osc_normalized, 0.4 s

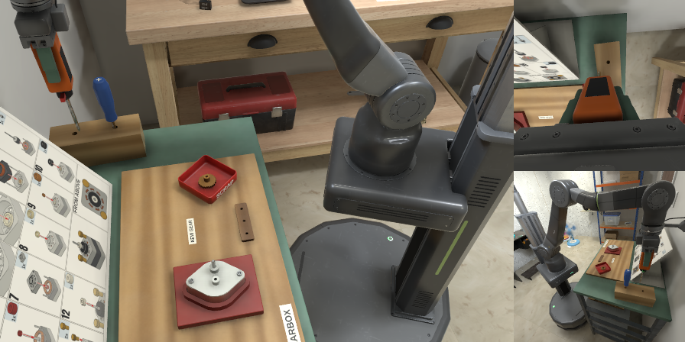R 689 183 1099, 4 3 -100, 42 -91 -1, 42. Base. Camera 178 780 1564, 15 -67 -73, -98 -22 0

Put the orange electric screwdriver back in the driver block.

[0.152, -0.094, -0.069, 0.000, 0.000, 0.000, 0.42, 0.000, 0.000, 0.000]
